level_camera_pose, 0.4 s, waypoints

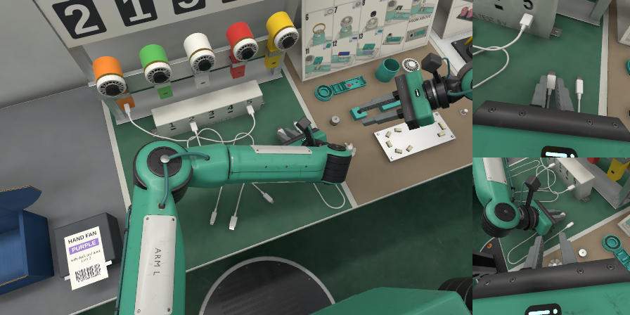R 315 586 346, -77 64 0, 0 0 100, 27. L 156 749 374, -36 65 67, 89 1 46, 15. Base. Camera 766, 2 93 37, 100 -3 0
R579646336423564500500500600027 L539687343464565567589501546015 B500500500

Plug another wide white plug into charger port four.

R579647336423564501501500600027 L539683343464565568589501546000
